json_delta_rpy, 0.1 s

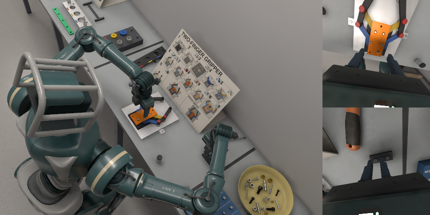R 456 -408 840, 0 0 -100, -27 -96 0, 21. L 377 -56 907, 0 0 -100, -26 -97 0, 65. Base. Camera -166 -463 1995, 47 27 -84, 65 -75 13

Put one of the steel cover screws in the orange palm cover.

{"right": {"position": {"x": -0.3, "y": 0.4, "z": -4.0}}}
